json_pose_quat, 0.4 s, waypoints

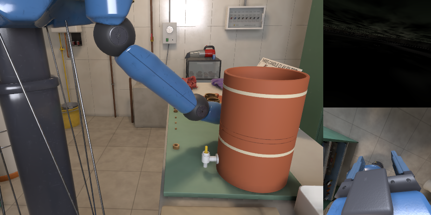R 426 -302 830, 34 -6 -94, -9 -100 3, 75. L 14 771 834, -93 -5 -36, 5 -100 0, 38. Base. Camera 678 -61 1223, -76 55 -33, 59 81 -1
{"right": {"position": [0.426, -0.302, 0.830], "rotation": [0.021, 0.984, -0.041, 0.175], "gripper": 0.075}, "left": {"position": [0.014, 0.771, 0.834], "rotation": [0.013, 0.825, 0.021, -0.565], "gripper": 0.038}, "base": [0.000, 0.000, 0.000]}

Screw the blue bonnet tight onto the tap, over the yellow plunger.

{"left": {"position": [0.012, 0.770, 0.834], "rotation": [0.013, 0.824, 0.020, -0.565], "gripper": 0.026}}
